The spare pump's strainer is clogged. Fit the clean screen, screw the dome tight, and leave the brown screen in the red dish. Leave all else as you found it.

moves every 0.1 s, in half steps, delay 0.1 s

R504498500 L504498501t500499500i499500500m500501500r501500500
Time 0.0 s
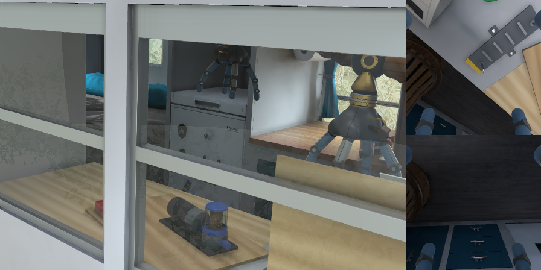C512 R526556718490599494491505599195t500390679i609500679m500609679r391500679e550492621 L589581526495600499441496420195t500610679i610500679m500390679r390500679e694519499

R505502483497498501500t500506500i494500500m500494500r506500500 L507496505500506500500t500494500i494500500m500506500r506500500
R505506457495496502500t500512500i489500500m500489500r511500500 L510492513500516500500t500488500i488500500m500512500r512500500
R507510429493494501500t500511500i489500500m500489500r511500500 L514490519498524499500t500489500i488500500m500512500r512500500
R509514409490494503500t500509500i489500500m500489500r511500500 L516488524498532499500t500491500i489500500m500511500r511500500
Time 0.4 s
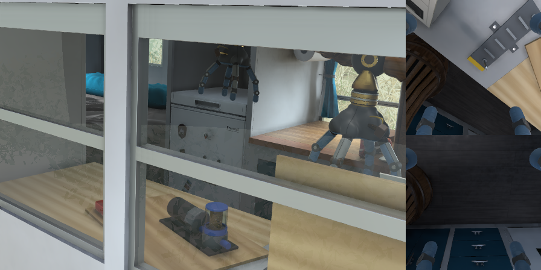C512 R526558711489599491489508599182t500399679i601500679m500601679r399500679e552492618 L590580528495600499434496425182t500601679i601500679m500399679r399500679e694519499

R508518400488494504500t500506500i489500500m500489500r511500500e554496431 L515486528498536499500t500494500i489500500m500511500r511500500
R511518399488492504500t500505500i489500500m500489500r511500500 L516486526498534499500t500495500i489500500m500511500r511500500
R510518400488492504500t500505500i489500500m500489500r511500500 L514488525500534500500t500495500i489500500m500511500r511500500
R508518400488492504500t500507500i489500500m500489500r511500500 L510490519501536498500t500493500i489500500m500511500r511500500
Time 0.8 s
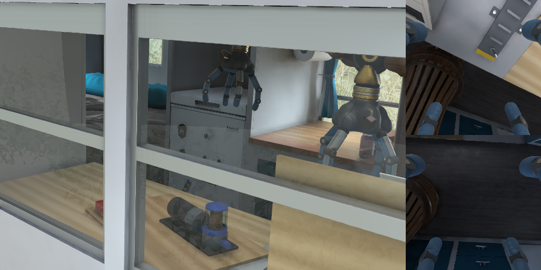C512 R527562689487598483483515597161t500407679i588500679m500588679r412500679e563492604 L593577534495600499417496445160t500592679i588500679m500412679r412500679e694517498

R508518400488492504500t500508500i489500500m500489500r511500500 L505492515499536497500t500492500i489500500m500511500r511500500
R509518398488492504500t500508500i489500500m500489500r511500500e565500446 L502494512498534499500t500491500i488500500m500512500r512500500
R509516398488492504500t500508500i489500500m500489500r511500500e568496450 L501496509500534500500t500491500i488500500m500512500r512500500
R511516399488492504500t500509500i489500500m500489500r511500500e569498452 L500496504500536500500t500491500i488500500m500512500r512500500
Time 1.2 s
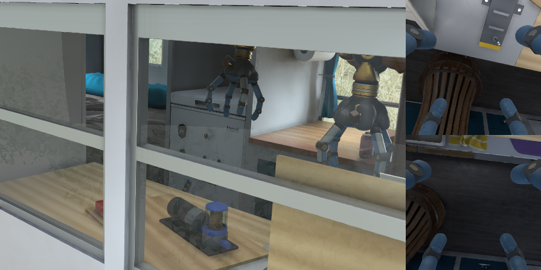C512 R528566666486595474477523595139t500417679i575500679m500575679r425500679e576493591 L594576537496600499405496470137t500583679i574500679m500426679r426500679e693515499

R510516400487492506500t500509500i488500500m500488500r512500500e567500456 L497498501498536499500t500491500i488500500m500512500r512500500
R508518400487492506500t500509500i488500500m500488500r512500500e568502459 L494498500498536499500t500491500i488500500m500512500r512500500
R508518400488492504500t500509500i488500500m500488500r512500500e570502461 L491500501498534499500t500491500i495500500m500505500r505500500
R508518400488492504500t500511500i487500500m500488500r513500500e567502467 L492500499500534500500t500489500i495500500m500505500r505500500
